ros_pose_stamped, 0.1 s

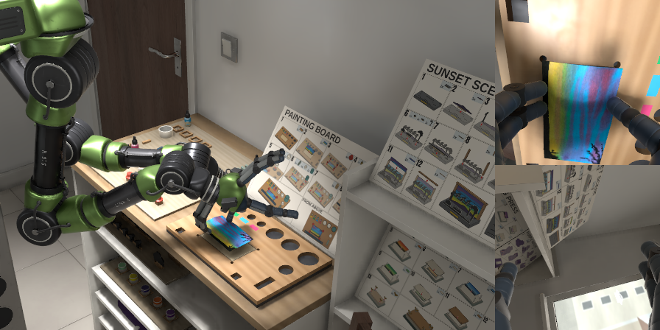R 397 -551 1196, 68 -70 24, -17 17 97, 126, tips 0 -75 146, 12 74 147, -12 74 147. L 466 -223 883, 0 0 -100, 100 -2 0, 61, tips 0 39 141, 12 -39 142, -12 -39 142. Base. Camera -429 -1413 1952, 55 66 -51, 77 -64 1
right_pose: {position: {x: 0.3974, y: -0.5505, z: 1.1955}, orientation: {x: 0.571, y: 0.231, z: 0.297, w: 0.730}}
right_gripper: {position: 0.1261}
right_thumb: {thumb_x: 0.0000, thumb_y: -0.0749, thumb_z: 0.1456}
right_index: {index_x: 0.0115, index_y: 0.0737, index_z: 0.1467}
right_middle: {middle_x: -0.0115, middle_y: 0.0737, middle_z: 0.1467}
left_pose: {position: {x: 0.4657, y: -0.2233, z: 0.8833}, orientation: {x: -0.713, y: -0.701, z: -0.001, w: 0.001}}
left_gripper: {position: 0.0607}
left_thumb: {thumb_x: 0.0000, thumb_y: 0.0391, thumb_z: 0.1408}
left_index: {index_x: 0.0115, index_y: -0.0386, index_z: 0.1419}
left_middle: {middle_x: -0.0115, middle_y: -0.0388, middle_z: 0.1419}
base: {forward: 0.0000, left: 0.0000, turn_left: 0.000}

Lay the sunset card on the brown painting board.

right_pose: {position: {x: 0.3974, y: -0.5500, z: 1.1958}, orientation: {x: 0.570, y: 0.231, z: 0.298, w: 0.730}}
right_thumb: {thumb_x: 0.0000, thumb_y: -0.0748, thumb_z: 0.1456}
right_index: {index_x: 0.0115, index_y: 0.0736, index_z: 0.1468}
right_middle: {middle_x: -0.0115, middle_y: 0.0736, middle_z: 0.1468}
left_pose: {position: {x: 0.4626, y: -0.2284, z: 0.8673}, orientation: {x: -0.711, y: -0.704, z: 0.000, w: -0.001}}
left_gripper: {position: 0.0570}
left_thumb: {thumb_x: 0.0000, thumb_y: 0.0371, thumb_z: 0.1406}
left_index: {index_x: 0.0115, index_y: -0.0373, index_z: 0.1420}
left_middle: {middle_x: -0.0115, middle_y: -0.0371, middle_z: 0.1417}
base: {forward: -0.0001, left: 0.0000, turn_left: 0.000}
